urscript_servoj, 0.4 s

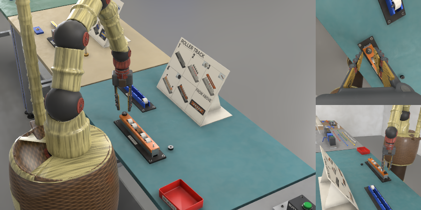R joints -49 26 37 88 -1 29 161, 394 421 109, 0 -1 -100, 93 -36 0, 37. Torso joints 382. Camera -253 -1412 1372, 34 77 -55, 91 -41 0
servoj([-0.8604, 0.4471, 0.6486, 1.5384, -0.0104, 0.5074, 2.8066])
rq_move(184)
set_torso([0.382])

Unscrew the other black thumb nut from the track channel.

servoj([-0.8600, 0.4938, 0.6653, 1.5136, -0.0114, 0.4663, 2.8068])
